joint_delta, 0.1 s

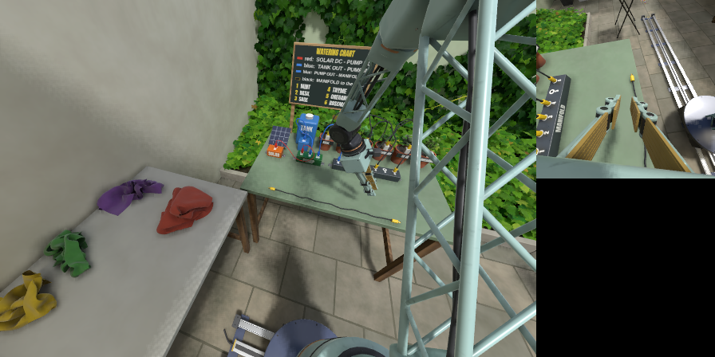R joints -13 41 115 -53 46 -15, 707 -50 152, 1 -59 -81, -96 23 -18, 26. Torso joints 152. Base. Camera 56 235 782, 65 22 -73, 31 -95 0

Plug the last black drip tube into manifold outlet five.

R502519520447528473500 B500500500
